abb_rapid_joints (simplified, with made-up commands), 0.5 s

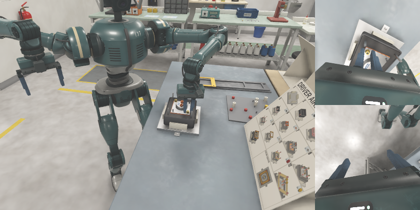R joints 41 115 -20 132 -60 94 -161, 250 -379 235, 0 0 -100, -18 98 0, 110. L joints 100 38 -104 103 -84 80 35, 457 152 89, 1 0 -100, -46 -89 0, 18. Torso joints 382. Base. Camera 1041 -309 604, -74 38 -56, 46 89 1
T_ROB_R: MoveAbsJ [40.5,115.1,-20.0,131.9,-60.5,93.9,-160.6], v10, fine, tool0;
T_ROB_R: g_MoveTo 110.0;
T_ROB_L: MoveAbsJ [99.9,38.5,-104.4,102.7,-84.5,79.9,35.1], v10, fine, tool0;
T_ROB_L: g_MoveTo 18.2;
Set_torso [381.6];
Set_base [0.0,0.0,0.0];

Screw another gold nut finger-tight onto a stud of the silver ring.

T_ROB_R: MoveAbsJ [40.5,115.1,-19.8,131.8,-60.3,94.0,-160.6], v10, fine, tool0;
T_ROB_L: MoveAbsJ [101.6,38.1,-106.6,102.6,-83.2,78.6,102.8], v20, fine, tool0;
Set_torso [380.7];
Set_base [-0.1,0.1,0.0];
